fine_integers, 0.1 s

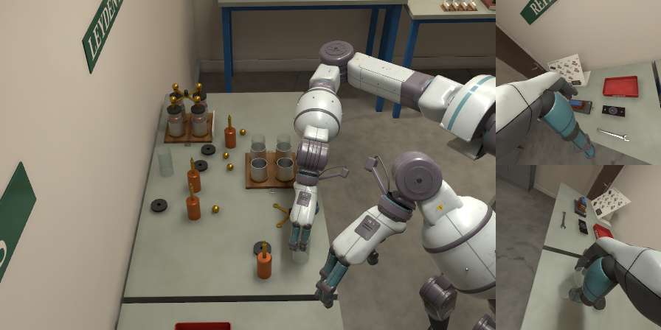R 581 -349 94, 0 1 -100, 86 51 1, 43, tips 22 26 153, 30 89 154, 6 89 154. L 777 -31 401, 0 0 -100, -100 0 0, 119, tips 22 14 152, 30 -130 154, 6 -130 154. Base. Camera 1322 352 1243, -46 -60 -65, -79 62 -1
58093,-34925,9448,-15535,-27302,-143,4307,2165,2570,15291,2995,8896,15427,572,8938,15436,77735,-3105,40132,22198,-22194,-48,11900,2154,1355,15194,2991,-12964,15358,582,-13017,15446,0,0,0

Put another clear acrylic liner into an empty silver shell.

57834,-35569,11069,-15539,-27305,-143,2834,2256,4234,14991,2969,7869,15232,641,8313,15263,77719,-3097,40147,22200,-22195,-45,11900,2154,1355,15194,2991,-12964,15358,582,-13017,15446,1,-13,1
